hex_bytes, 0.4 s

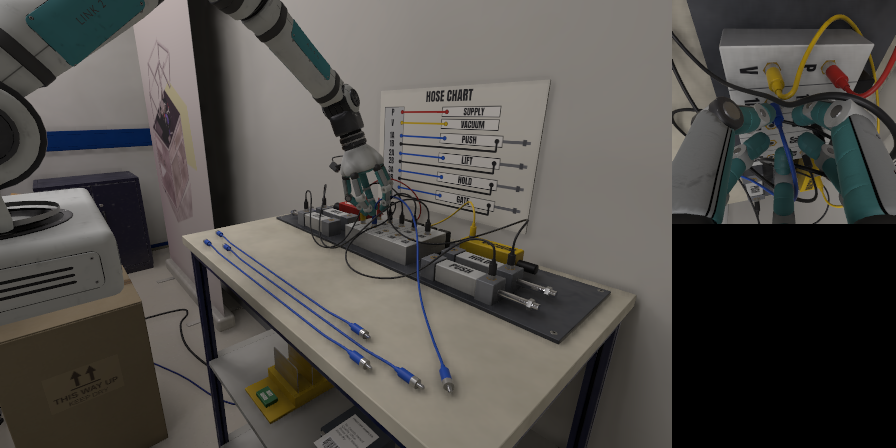R 94 220 829, 33 94 -8, 91 -34 -22, 31, tips 0 -26 148, 24 -8 147, 13 17 147, -14 18 147, -21 -7 147. Base. Camera 324, 0 30 95, 100 1 0

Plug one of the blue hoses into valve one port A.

62A9F547C8D58C05A6D3980082F7F07DD80D7FF8008008008167F77FB800800800800800800
